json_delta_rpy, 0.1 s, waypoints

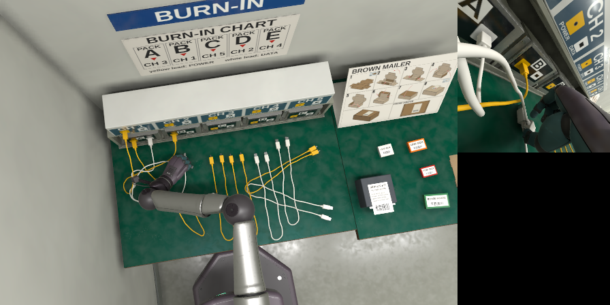R 636 160 32, 14 -38 -91, 81 -49 33, 11, tips 15 29 124, 15 65 125, 7 43 74, -10 40 66, -21 39 60. Base. Camera 363 34 1581, 18 -4 -98, -17 -99 0

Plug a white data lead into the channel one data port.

{"arm": {"position": {"x": -0.9, "y": -2.4, "z": -7.4}, "rotation": {"roll": 0.1, "pitch": 0.0, "yaw": 0.0}, "grip": 0.04, "thumb": {"thumb_x": 0.0, "thumb_y": 3.4, "thumb_z": 0.0}, "index": {"index_x": 1.0, "index_y": -5.8, "index_z": 0.0}, "middle": {"middle_x": -0.1, "middle_y": -0.2, "middle_z": -0.1}, "ring": {"ring_x": -0.1, "ring_y": -0.1, "ring_z": -0.1}, "little": {"little_x": -0.6, "little_y": 0.1, "little_z": -0.6}}, "base": {"forward": -0.5, "left": -0.3, "turn_left": 0.0}}
